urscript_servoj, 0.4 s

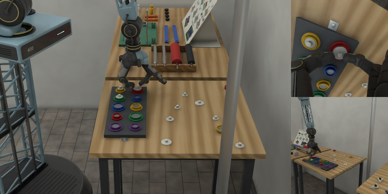R joints -25 40 0 129 8 8 -28, 509 222 44, 4 5 -100, 70 71 6, 18, tips 0 -23 158, 30 118 163, 0 18 160, -30 118 163. Torso joints 618. Camera 1299 -1281 934, -39 78 -49, 90 44 0
servoj([-0.4429, 0.6934, 0.0035, 2.2519, 0.1474, 0.1399, -0.4944])
rq_move(226)
set_thumb([0.000, -0.023, 0.158])
set_index([0.030, 0.118, 0.163])
set_middle([0.000, 0.018, 0.160])
set_ring([-0.030, 0.118, 0.163])
set_torso([0.618])

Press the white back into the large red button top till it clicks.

servoj([-0.4254, 0.6848, 0.0110, 2.2847, 0.1429, 0.1161, -0.5022])
rq_move(223)
set_thumb([0.000, -0.022, 0.158])
set_index([0.030, 0.124, 0.157])
set_middle([0.000, 0.019, 0.160])
set_ring([-0.030, 0.126, 0.155])
